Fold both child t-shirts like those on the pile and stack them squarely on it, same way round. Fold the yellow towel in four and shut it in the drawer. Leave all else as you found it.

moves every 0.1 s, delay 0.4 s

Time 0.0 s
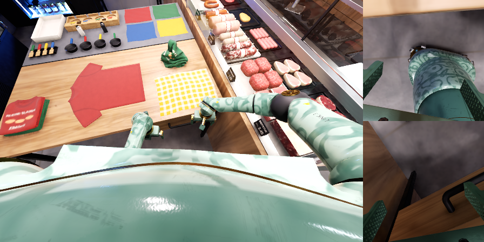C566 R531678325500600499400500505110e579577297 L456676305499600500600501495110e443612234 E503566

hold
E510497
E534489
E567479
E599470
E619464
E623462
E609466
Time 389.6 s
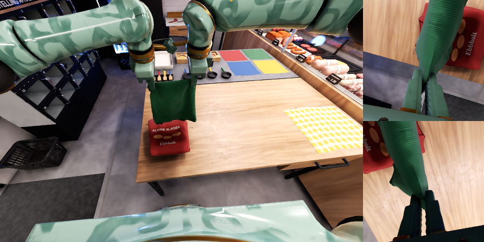C552 R510570352499597525493475597007e577508308 L472570350498597525506525403007e412526300 E496552

hold
hold
hold
hold
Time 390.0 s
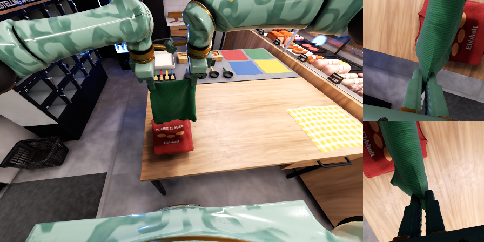C552 R510570352499597525493475597007e576508307 L472570350498597525506525403007e411526300 E496552

hold
hold
hold
hold
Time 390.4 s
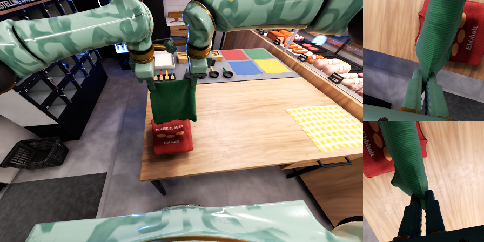C552 R510570352499597525493475597007e576508307 L472570350498597525506525403007e410526299 E496552

hold
hold
hold
hold
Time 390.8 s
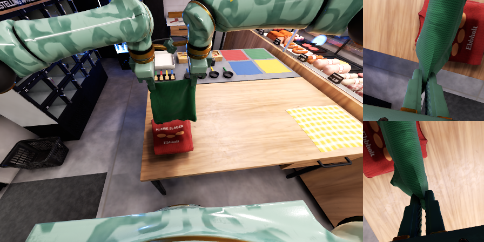C552 R510570352499597525493475597007e576508307 L472570350498597525506525403007e410526299 E496552

hold
R499499505 L499499504
R497499512501499500500 L497500510501499500500
R496500519 L495500517
R494500523501499501500 L495500521501499500500
R494500525501498501500 L495500523502498500500
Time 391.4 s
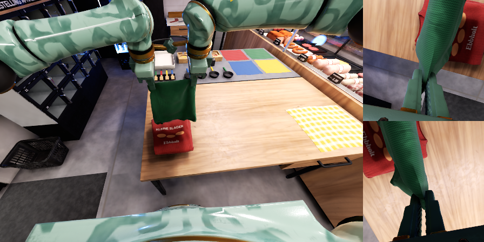C552 R510570352499597525493475597007e576508307 L471570350498597525506525403007e410526299 E496552

R494500526502498500500 L494501523
R494501525502499500500 L493501523502499500500
R494501525502499500500 L494502524502499500500
R494503525502499500500 L494502524502499501500
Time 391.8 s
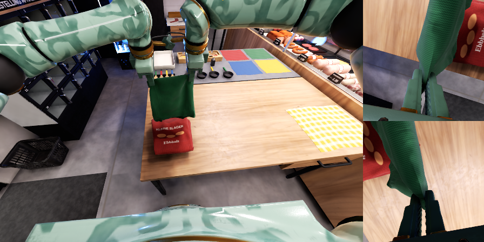C552 R508571361498597526492474596007e572510309 L470571358498597526509526404007e412528300 E496552

R494504525502499501500 L495503524502499501500
R494508523503499501500 L494508523503499500500
R494512521503500500500 L494513521504500500500
R495517518503500500500 L495517517504501501500
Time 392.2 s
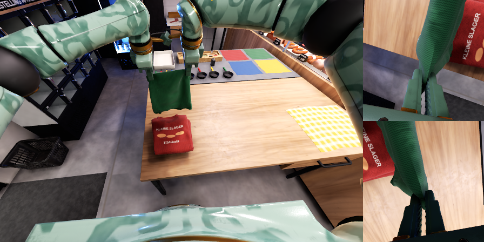C552 R505571373497596528489472595007e564514311 L467572369497596528511528404007e417530302 E496552

R496521513503500501500 L496521513503500501500
R498523506504500501500 L499522505503500500500
R500523499504500500500 L501523498504501500500
R501521491503501500500 L501522490504500500500
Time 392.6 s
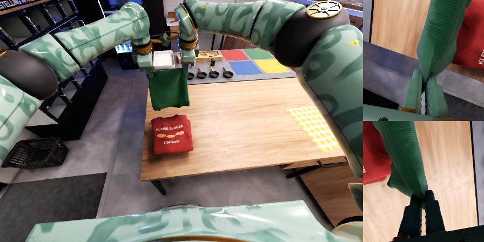C552 R503576383496595530489469595007e554520312 L464576378496595531511531406007e422533304 E496552

R501519485503501500500 L502520484503500500500
R502518481502500501500 L503519481
R503517480502500501500 L502517480501500500500
R503517480 L502517479502500500500
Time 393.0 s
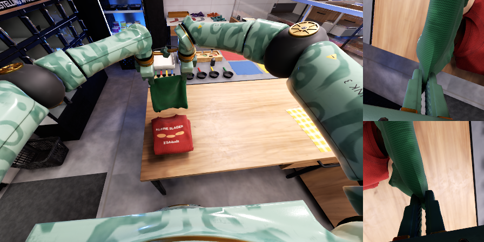C552 R502587385496594535489465593007e553526314 L463587380496594535511535407007e422539304 E496552

R502517480501500500500 L502516479
R501517480502500500500 L502516479501500500500
R502517480502500500500 L502517480502500501500
R503517480502500501500 L502517481
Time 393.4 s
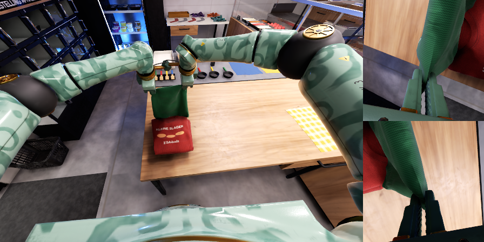C552 R503595377495592538489461592007e561527314 L464595372496592538511538408007e415544302 E496552

R502517480 L503517480502500500500
R502517481501500500500 L503517480502500500500
R502517481502500500500 L502518480502501501500
R502517480502500500500 L502517480
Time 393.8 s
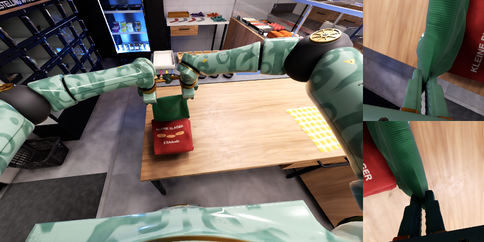C552 R504603368495591541489459590007e567529314 L465603364495591541511541410007e409548299 E496552

R503517480502500500500 L502517480502500500500e495506496
R503516481502500500500 L502516480
R502516480502500500500 L503515479501500500500
R502515479 L503515478501500501500
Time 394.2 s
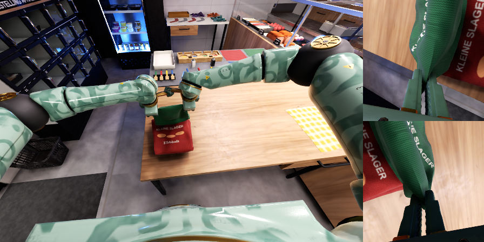C552 R505611360494590543489456589007e570531314 L466611355495590544510544411007e406552297 E496552

R503515478501500500500 L503515478
R503514478 L503514478501500500500
R503514477501500500500 L503513477
R503513477 L502513477501500500500
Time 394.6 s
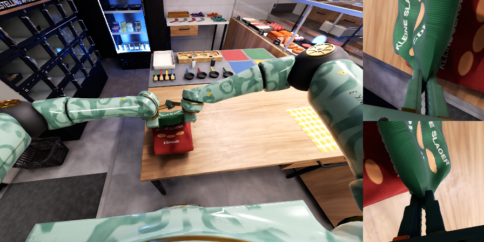C552 R506618351494589546489453588007e572534314 L468618346495589546511546412007e404556295 E496552

R503512477501500500500 L503512477
R503512476 L504511476
R503511477 L503511476
R503508481 L502508480
